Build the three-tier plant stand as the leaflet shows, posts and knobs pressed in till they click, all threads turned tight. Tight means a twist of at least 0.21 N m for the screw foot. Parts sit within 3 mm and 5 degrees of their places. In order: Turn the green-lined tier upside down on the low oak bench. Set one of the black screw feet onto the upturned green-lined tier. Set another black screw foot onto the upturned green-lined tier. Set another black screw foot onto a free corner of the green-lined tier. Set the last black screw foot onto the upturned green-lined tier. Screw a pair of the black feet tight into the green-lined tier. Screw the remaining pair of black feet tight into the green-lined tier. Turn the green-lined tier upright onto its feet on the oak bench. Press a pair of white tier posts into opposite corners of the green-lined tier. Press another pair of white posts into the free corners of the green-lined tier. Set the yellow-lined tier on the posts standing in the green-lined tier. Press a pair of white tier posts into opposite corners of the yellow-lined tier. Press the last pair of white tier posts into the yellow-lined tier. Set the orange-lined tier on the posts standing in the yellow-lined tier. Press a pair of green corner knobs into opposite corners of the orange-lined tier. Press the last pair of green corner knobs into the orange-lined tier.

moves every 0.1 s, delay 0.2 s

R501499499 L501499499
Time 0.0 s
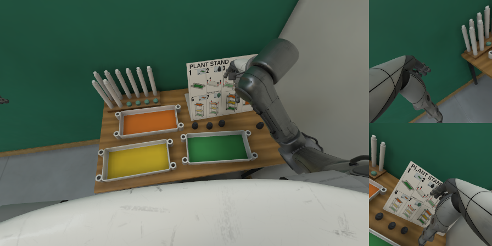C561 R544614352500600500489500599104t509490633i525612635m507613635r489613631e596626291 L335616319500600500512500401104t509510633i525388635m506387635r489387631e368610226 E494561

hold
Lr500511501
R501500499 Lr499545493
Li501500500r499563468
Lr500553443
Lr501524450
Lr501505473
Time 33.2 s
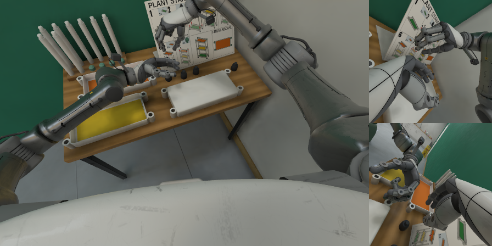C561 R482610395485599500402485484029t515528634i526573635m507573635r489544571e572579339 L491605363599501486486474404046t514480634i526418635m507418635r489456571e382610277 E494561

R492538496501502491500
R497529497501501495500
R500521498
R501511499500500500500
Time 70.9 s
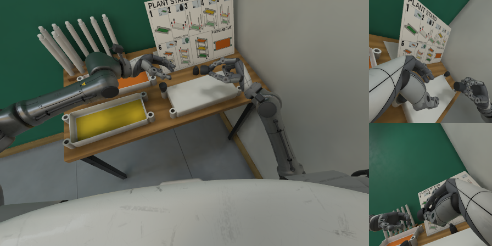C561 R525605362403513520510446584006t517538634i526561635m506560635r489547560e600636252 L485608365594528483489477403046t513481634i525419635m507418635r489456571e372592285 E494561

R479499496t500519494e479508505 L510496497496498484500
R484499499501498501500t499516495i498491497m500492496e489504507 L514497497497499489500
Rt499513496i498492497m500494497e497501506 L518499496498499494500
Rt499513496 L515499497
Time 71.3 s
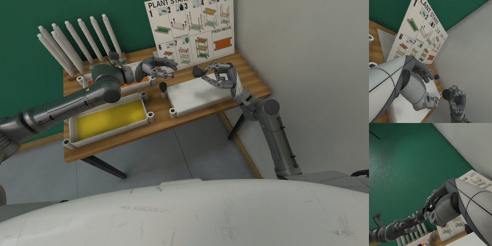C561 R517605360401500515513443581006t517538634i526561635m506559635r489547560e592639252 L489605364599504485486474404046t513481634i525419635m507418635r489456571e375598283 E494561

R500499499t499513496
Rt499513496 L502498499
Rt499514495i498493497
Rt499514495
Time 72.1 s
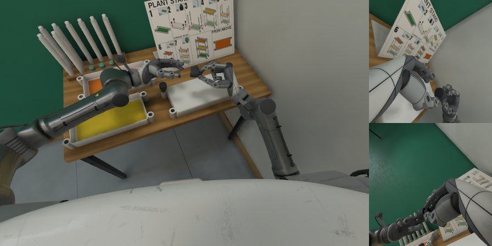C561 R516605360401500514512443581007t516538634i525561635m507560635r489547560e592639253 L494605363599501485486474405046t513481634i525419635m507418635r489456571e379603282 E494561

Rt499515495m500493497
Rt499515495
Rt499515495
Rt499515495 L502499499
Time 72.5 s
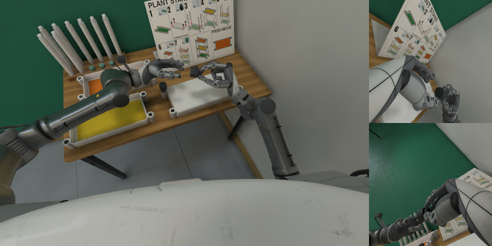C561 R516605360401500514512443581006t516538634i526561635m507560635r489547560e592639253 L494605363599501485486474405046t513481634i525419635m507418635r489456571e379604282 E494561

Rt499515495 L509500497500499499500
Rt499516495i497492497m499492496 L517501495500498497500
Rt499516494i497491497 L521500495500498497500
Rt499516494 L519499496t500499500i500501500m500501500
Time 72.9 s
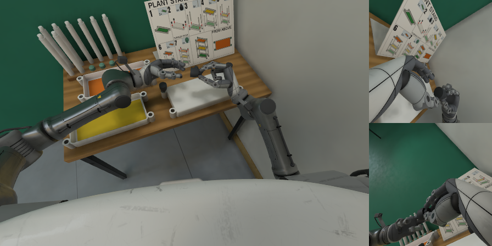C561 R516605360401500514512443581006t516538634i526561635m507560636r489547560e592639253 L497605362599499486487474404046t513481634i525419635m507418635r489456571e383609281 E494561

Rt499517494 L516499497t501495500i500504500m500504500
Rt499516494 L513499497
Rt499516494 L508499498i500504500m500504500
Rt499516494 Lt501497500i500504500m500504500
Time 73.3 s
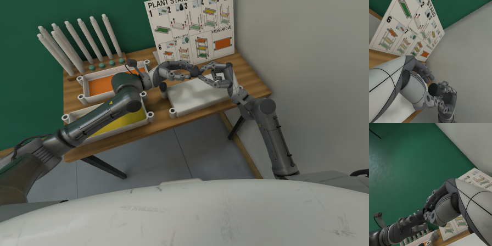C561 R516605360401500514512443581006t517538634i525561635m506560635r489547560e592639253 L504605362599498487487474404041t514478634i525421635m507420635r489456571e389615280 E494561

Rt499516495 Lt500497500i500504500m500504500
Rt498516495 L500499499t500497500i500504500m500504500
Rt498516495 Lt501497500i500504500m500504500
Rt498516494 L501499499t500502500i500504500m500504500
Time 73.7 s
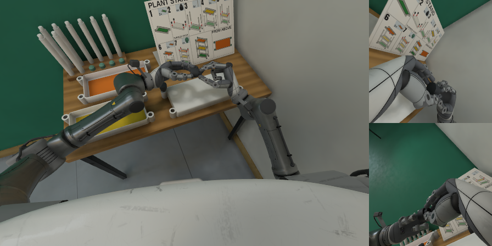C561 R516605360401500514512443581006t516538634i525561635m506559635r489547560e592639253 L505605361599498487487474404032t514474634i525427635m507426635r489456571e392617280 E494561

Rt498516494 Li500504500m500499500
Rt499512496i499493497m500494497 Lt500499500i500499500m499500500
Rt499504499i500498499m500498499 Lt501491499i500502499m500503499r500500499
R500499500499500500500t500499500i500501500m500501500 Lt501485497i499505498m500507498r500500497
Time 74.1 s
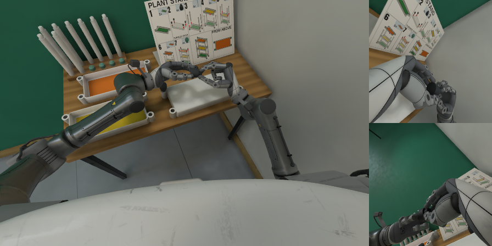C561 R516605360401500514512443581006t516538634i526561635m506559635r489547560e592639253 L505605362599498487487474404031t514476634i525430635m507427635r489456571e392617280 E494561

R500499500500500500500 Lt501491498i499504499m500504499
R502499499i499501500m500501500 Lt500490498i499505499m500505498r500500497
R510499497t500499500i500501500m500501500 Lt500489498i499506499m500506498r500500497
R518499497500500499500t500498500i500503500m500503500 L499499499t501488497r500500497
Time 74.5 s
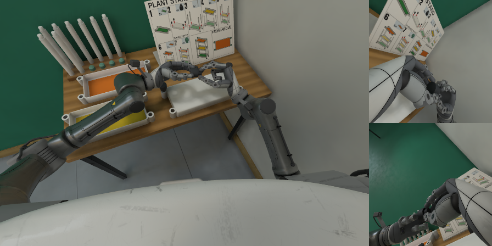C561 R517605360401500514512443581010t516536634i526563636m506561635r489547560e592639253 L505605361599498487487474404028t515473634i525429635m507428635r489456568e392617280 E494561

R517501503499500494500t499494500i500508500m500509500r500499503 L490500500t501487497i499507498m500507498r500500497
R510503510498500488500t499492500i500509500m500511500r500497506 L481500501500500501500t501487497r500499497
R502503516497501484500t499495500r500497507 L482500500501500506500t501487497r500499497
R497503518497501482500r500498507e535477531 L489500497502499512500t501487497r500499497
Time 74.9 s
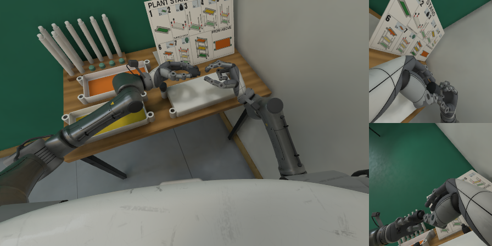C561 R522606362401509514507443582023t515531634i526569635m506569635r489545563e600636254 L501606362599498487487474404027t515473634i525430635m507428635r489456564e388615280 E494561

R494502518498501481500e514487529 L496500494503499517500t501487497
R494502518498501481500r500500503 L500500493504499519500t501486497m499508498r500499498
R494503519497501481500 L503500493504500519500t501484496i499508498m499508497
R494504520496501481500r500500501 L504501492504500519500t501482495i499509497m500509496r500498499
